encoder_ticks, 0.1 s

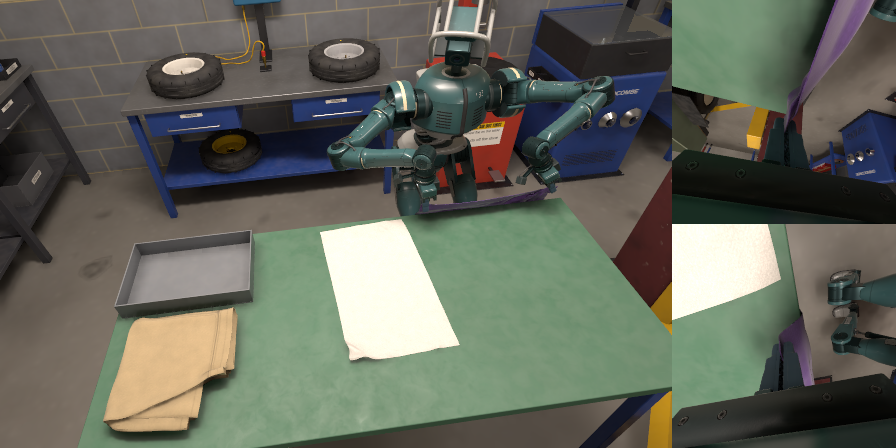R joints 72 53 -64 112 -92 100 149, 421 -215 878, 0 11 -99, -100 3 1, 2. L joints 114 32 -118 107 -87 100 -21, 432 231 892, 2 53 -85, -100 1 -2, 3. Torso joints 287. Base. Camera 1434 -639 1823, -72 8 -69, 16 99 -5
2870,2654,1324,3328,1005,3185,3742,2,3342,2411,708,3269,1058,3187,1805,3,287,0,0,2048

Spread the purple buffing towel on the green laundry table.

2877,2620,1316,3256,1001,3194,3707,5,3322,2390,707,3202,1055,3186,1756,1,287,0,0,2048
